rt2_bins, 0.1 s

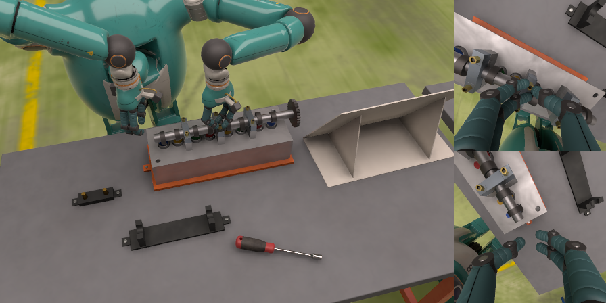R 348 -45 213, 0 0 -100, 82 -57 0, 16, tips 0 -17 145, 12 17 147, -12 17 147. L 390 164 173, 0 0 -100, 26 -97 0, 0, tips 0 10 145, 12 -10 147, -12 -4 144. Base. Camera 1097 -94 991, -58 23 -78, 38 92 -1

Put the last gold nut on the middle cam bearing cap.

0 128 128 128 128 128 128 221 128 128 128 128 128 128 128 128 128 128 129 128 128 128 86 255 128 128 128 128 128 128 128 128 128 128 128 128
